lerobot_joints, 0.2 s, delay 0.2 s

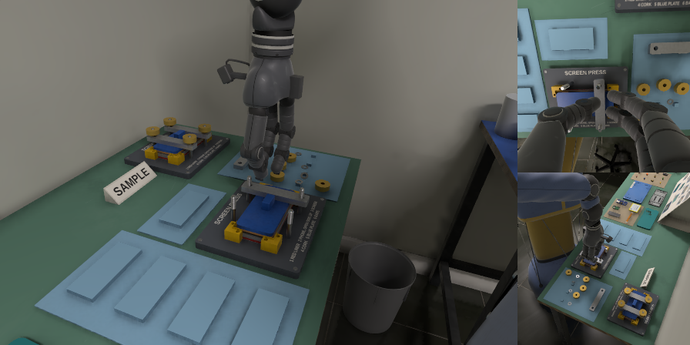R joints 117 12 -109 124 -65 15 -104, 538 79 889, -1 1 -100, 57 -82 -1, 9, tips 0 -17 177, 15 15 178, -15 15 178. Torso joints 563. Camera 114 341 1157, 75 -44 -50, -49 -87 4
{"j1.pos": 116.9, "j2.pos": 12.5, "j3.pos": -108.6, "j4.pos": 124.2, "j5.pos": -64.6, "j6.pos": 15.0, "j7.pos": -104.0, "grip.pos": 6, "thumb_x.pos": 0.0, "thumb_y.pos": -16.7, "thumb_z.pos": 176.7, "index_x.pos": 15.2, "index_y.pos": 15.3, "index_z.pos": 178.2, "middle_x.pos": -15.2, "middle_y.pos": 14.8, "middle_z.pos": 178.1, "t1.pos": 563.3}

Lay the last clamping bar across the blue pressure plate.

{"j1.pos": 114.5, "j2.pos": 15.4, "j3.pos": -109.8, "j4.pos": 117.1, "j5.pos": -67.5, "j6.pos": 15.0, "j7.pos": -73.4, "grip.pos": 6, "thumb_x.pos": 0.0, "thumb_y.pos": -17.1, "thumb_z.pos": 176.8, "index_x.pos": 15.2, "index_y.pos": 15.8, "index_z.pos": 178.1, "middle_x.pos": -15.2, "middle_y.pos": 15.4, "middle_z.pos": 178.3, "t1.pos": 562.4}
